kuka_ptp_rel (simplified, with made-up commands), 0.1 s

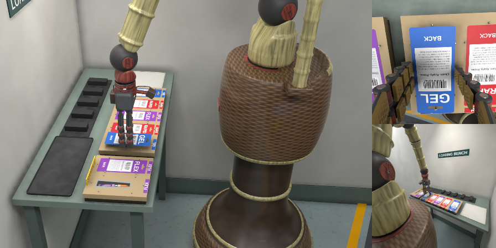R joints -25 28 34 94 0 24 28, 512 229 61, 0 0 -100, -4 -100 0, 65. Torso joints 237. Camera 339 1397 871, -1 -84 -54, -100 -1 3

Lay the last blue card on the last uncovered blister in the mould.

PTP_REL {A1 0.01, A2 0.12, A3 0.03, A4 -0.07, A5 0.00, A6 -0.07, A7 -0.01}
GRIP(63.5)
